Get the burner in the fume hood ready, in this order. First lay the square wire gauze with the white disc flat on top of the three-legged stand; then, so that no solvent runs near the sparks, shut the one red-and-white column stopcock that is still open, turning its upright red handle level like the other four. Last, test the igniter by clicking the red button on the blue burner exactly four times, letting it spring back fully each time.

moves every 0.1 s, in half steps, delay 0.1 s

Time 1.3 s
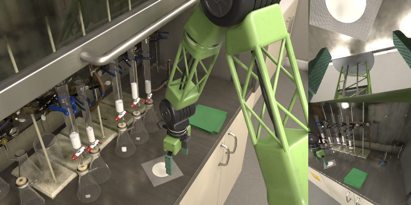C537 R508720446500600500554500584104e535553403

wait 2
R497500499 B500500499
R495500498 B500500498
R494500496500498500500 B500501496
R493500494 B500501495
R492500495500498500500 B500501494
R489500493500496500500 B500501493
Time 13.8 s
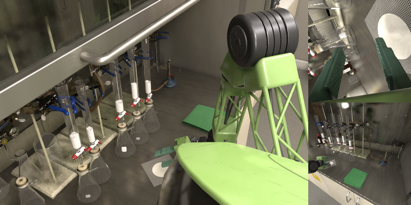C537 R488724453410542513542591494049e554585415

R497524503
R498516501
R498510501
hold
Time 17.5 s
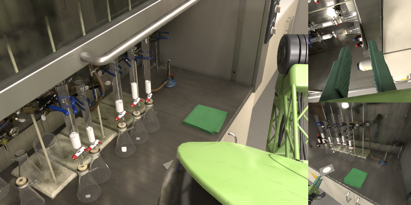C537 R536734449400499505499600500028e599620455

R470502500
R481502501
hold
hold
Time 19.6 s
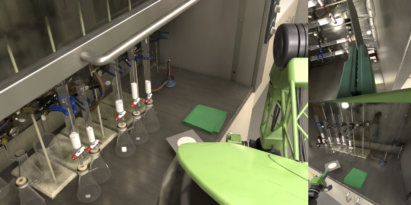C537 R531719470401499516499600500000e592606443

R519464613499522498500
R519464613497522499500
R519466614497522499500
R520466612499522498500
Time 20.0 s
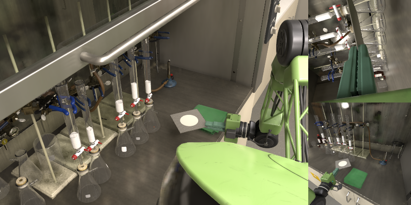C537 R535712494405501531501600498000e592601439

R520466612499522498500
R520466612499522498500
R520466612499522498500
R520466612499522498500
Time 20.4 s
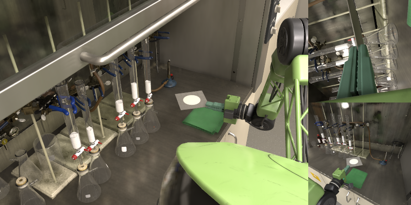C537 R539704517410503544502600498000e591600437

R520466612499522498500
R520466612499522498500
R520468612499522498500
R515468610499520496500
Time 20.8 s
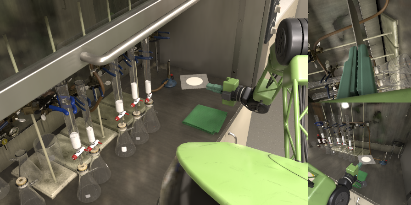C537 R543696541418504557503600497000e590600437

R505470605499518496500
R493470601499516498500
R479472598499514498500
R467472594499512498500
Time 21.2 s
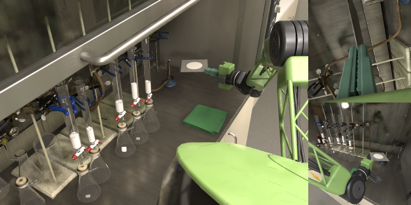C537 R544689563425507566505600495000e588602440

R451474587499510498500
R436476581499508498500
R427476579
R422476576499504498500
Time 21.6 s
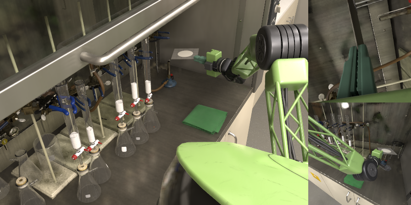C537 R532683581429508570506600494000e580607445

R420482577
R419478575500504500500
R420478577
R421478574499504498500
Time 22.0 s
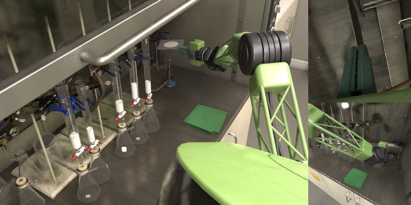C537 R516678598430509571506600493000e570614451

R429482567
R438484557
R456490542500502500500
R473494525
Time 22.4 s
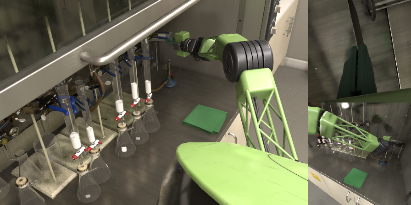C537 R502673611431510572507599493000e561624458

R487498511
hold
hold
hold
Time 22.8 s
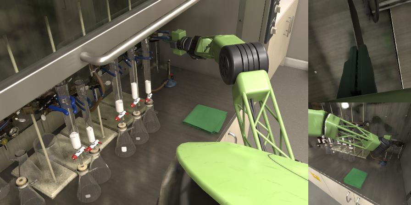C537 R499673614432510572507599492000e559627460

R495502508500504500500
R490506519500508500500
R479512536501516502500
R475516552503524501500
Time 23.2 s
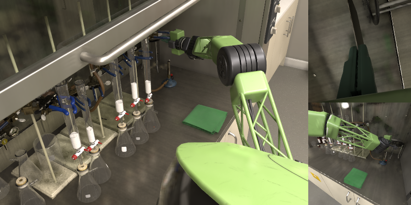C537 R498673615434510574507599492000e558628461

R467520561503528501500
R467520561503530501500
R471522554503526501500
R475524541503520501500
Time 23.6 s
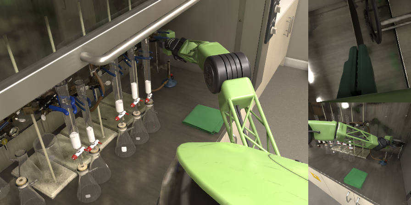C537 R491678629450509586504600492000e549638465

R487524528503512501500
R492524518502506499500
R495518510
R494516507500500500500
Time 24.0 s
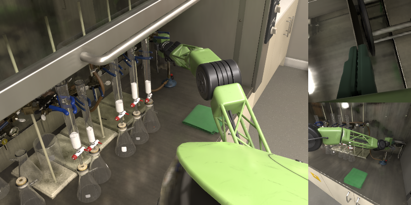C537 R489682634458507590504600493000e543647469

R495514504
R495512504
hold
R494506502
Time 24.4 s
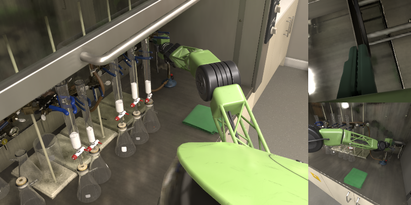C537 R489684635458507590503600494000e543648470

hold
hold
R494504502499500498509
hold
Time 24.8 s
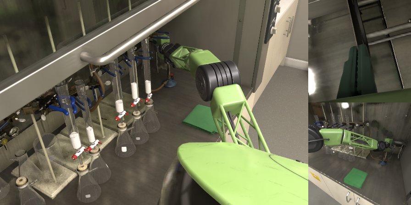C537 R489684635458507590503600494000e543648470

R494502500499500498513
R501500497
R506498493500500500517
R511500483
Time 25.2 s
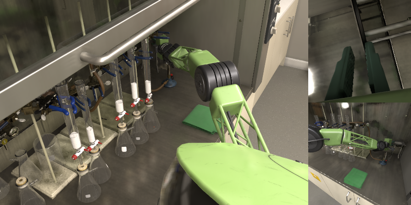C537 R488685634458507590503600493021e542649470

R515496467
R524492444
R532492431
R528492438
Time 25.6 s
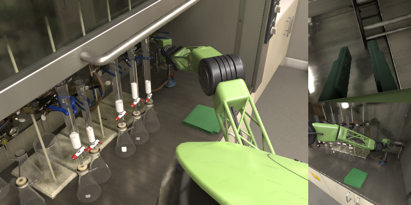C537 R492684626458507591503600494029e544640465

R519498459
R508502482
R502498495
hold
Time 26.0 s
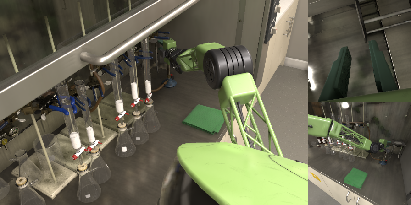C537 R496683618458507591503600494029e547629459

hold
R503500486499496498503
R507500467497492497506
R516498439493486494500
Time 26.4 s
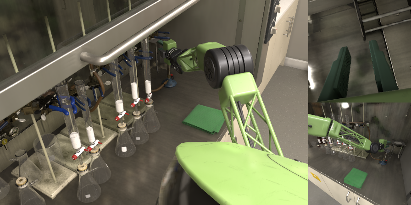C537 R496684616456508590504600493034e547629459

R520500416493482492504
R527500400492478490500
R525504395491474488505
R526502392489474487500
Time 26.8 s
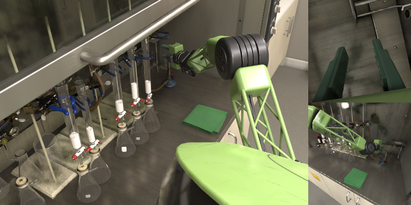C537 R501684598445515582512599489042e554616450

R528502391489474487504
R527502390489474489500
R525504390489474489504
R521504392489474487500
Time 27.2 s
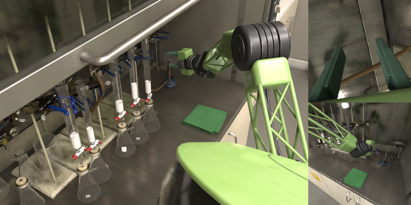C537 R506684574433526570522596486051e562602438

R517504391491474486505
R508506395489472487500
R500508397489470487504
R488512400488468485500
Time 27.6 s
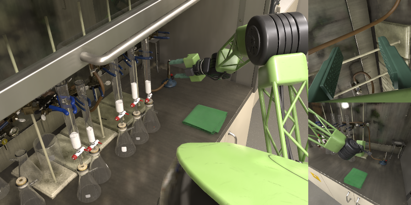C537 R509685552424537554534593484060e568592427

R480512401487468483504
R473512404487468483500
R471514406488468485503
R473512416489470487500
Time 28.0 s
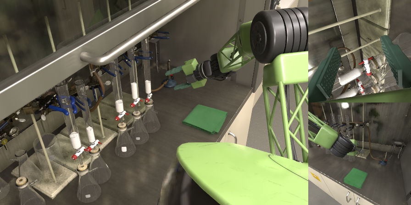C537 R504687531419549533547587486068e568586420

R478510429489474487500
R483508449492482490500
R488506468496488495500
hold
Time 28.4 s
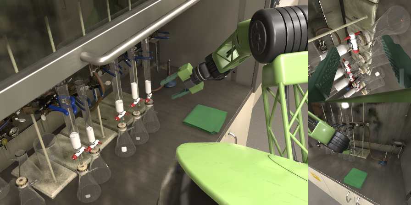C537 R500689517419557517556582489069e566584415

R499500498497498499500
R500500500
hold
hold
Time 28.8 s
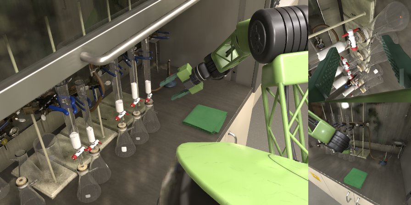C537 R500689516420558515557582489069e566584415

R493502503500504500500
R484506508500508500500
R471510515502512499500
R465514520503514501500
R461518517501510502500
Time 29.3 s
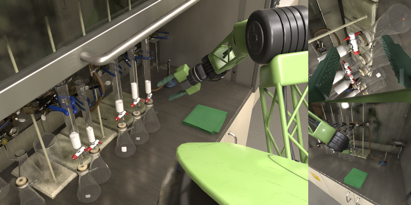C537 R497691518421558519556582486069e564584415

R466520513
R471520509500502500500
R477518507
R491520503
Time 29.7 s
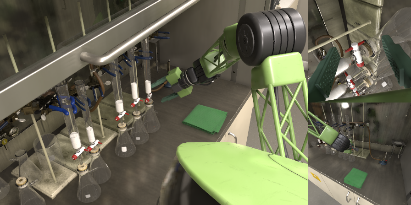C537 R489695521421557523555582484069e559586418

R504520500
R511514496
R515516494
R518518496
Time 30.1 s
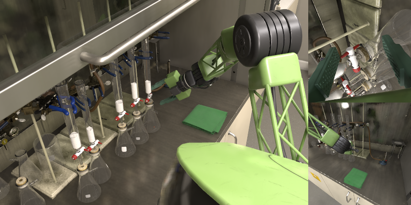C537 R489698521421557523554582484070e558588420

R518518496
R514514497
R509512497
hold
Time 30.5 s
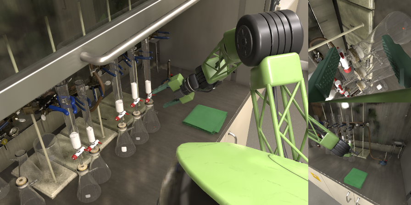C537 R492701520421557523554582484069e560588421

R502504499
hold
hold
R513492501
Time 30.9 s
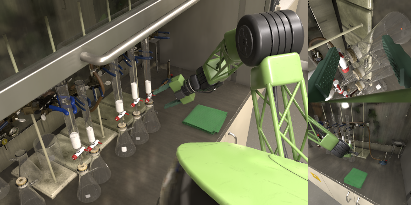C537 R493702520421556523554583484070e560588421

R530480506499500498497
R549476516499504498500
R556482530499510498486
R548496544499522496500
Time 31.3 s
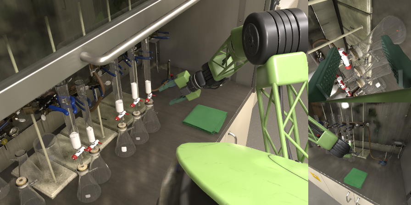C537 R500698522422557525554582483064e564587420

R535508553498532494484
R525514557498536494500
R525516561499536496485
R523516568499532498500
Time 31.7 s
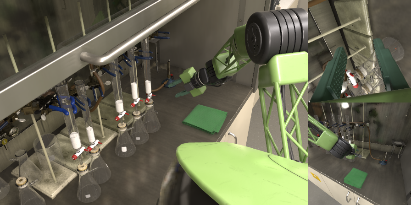C537 R508700533431560540552580469041e565587420

R520516578500526500486
R518514589503518501500
R517514598503514503487
R516514605505508502500
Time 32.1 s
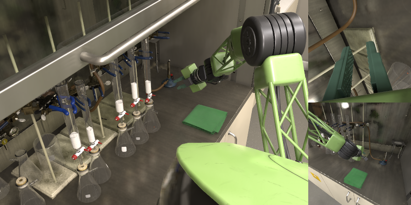C537 R512702548438560551546580462022e565592427

R513514608506504504492
R514514612507504506500
R512516613507502506495
R510516614507502506500
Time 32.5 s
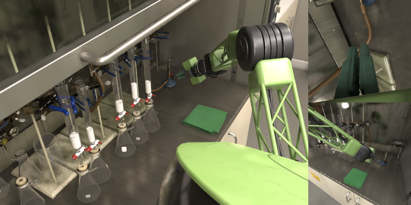C537 R516706574438556556542583463002e566605441

R508518612507502506500
R505518605507502506500
R503516593504502505500
R500512568504502505500
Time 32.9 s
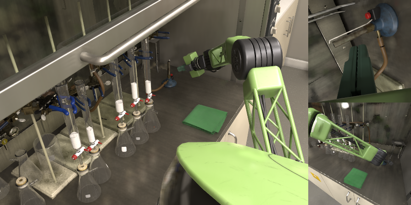C537 R517710597437552558538586465000e567621457

R501506542
R501502519
hold
hold
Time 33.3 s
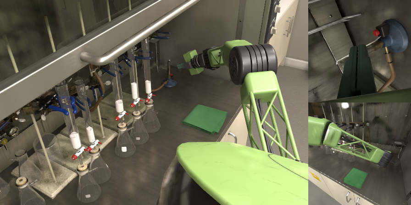C537 R517711605436550559537587466000e567631463

hold
R493506505
R485512512
R474526522
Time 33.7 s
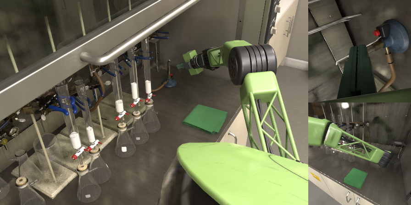C537 R517711605436550559536587466000e567631464

R467534532
R464542535
R468540529
R479538518
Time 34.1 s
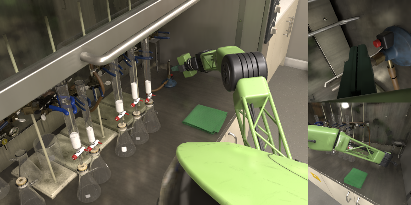C537 R510719612436550559537587466000e563640469

R490536508
R499532503
R500530500
R500534500
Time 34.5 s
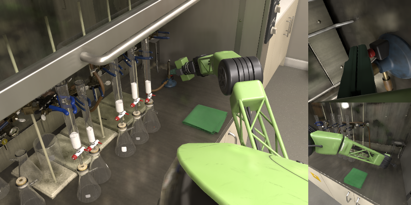C537 R508725614436549559536587467000e561646472

R500534500
R500534500
hold
hold
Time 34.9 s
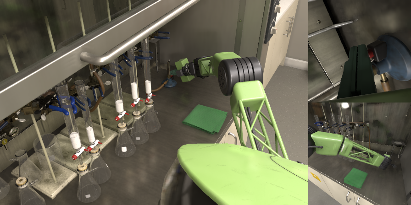C537 R508726614436548560535588467000e561646472

R500516500
R500498500
R500484500
R500476500
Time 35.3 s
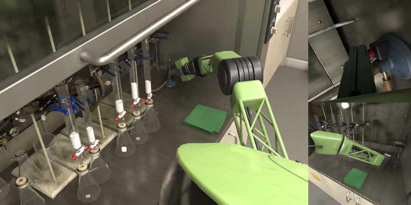C537 R508724614436549559536587467000e561646472

R500480500
R500490500
R500516500
R500532500
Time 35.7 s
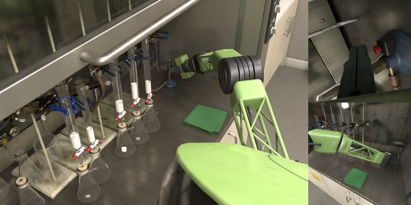C537 R508722614436550559536587466000e561644471

R500540500
R500540500
R500540500
R500534500
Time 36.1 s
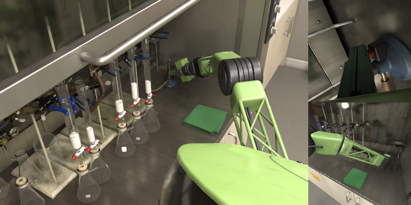C537 R508726614436548560536588467000e561646472

R500516500
R500498500
R500484500
R500476500
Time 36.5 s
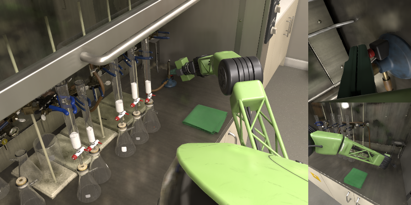C537 R508724614436549559536587467000e561646472

R500480500
R500490500
R501516502
R500532500
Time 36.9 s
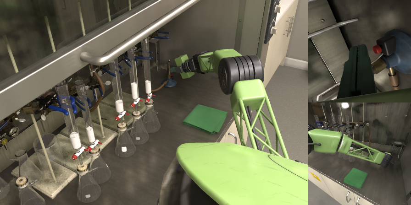C537 R508722614436550559536587466000e561644471

R500540500
R500540500
R500540500
R500534500
